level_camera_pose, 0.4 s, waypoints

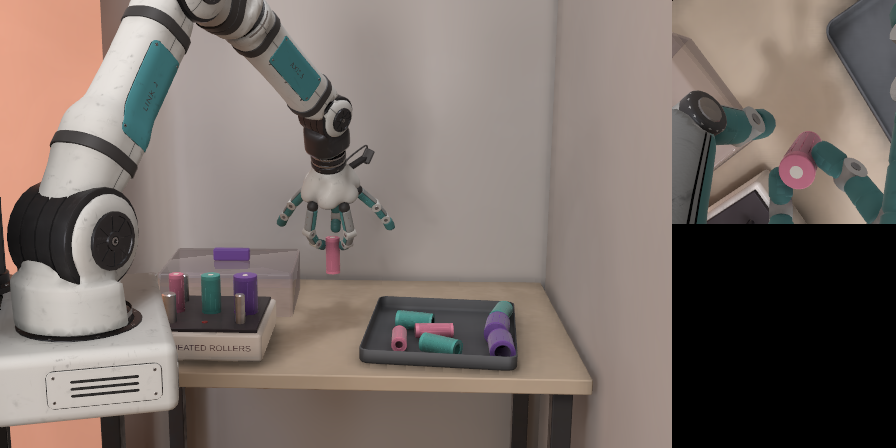R -5 393 1684, 5 91 42, -12 42 -90, 37, tips 0 -23 144, 96 -31 142, 18 20 146, -18 21 146, -98 -32 141. Base. Camera 554, 0 22 98, 100 0 0
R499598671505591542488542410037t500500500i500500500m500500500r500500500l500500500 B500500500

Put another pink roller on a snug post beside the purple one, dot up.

R474591664502590544497544410022i497501501m495499499r505499499l502500501
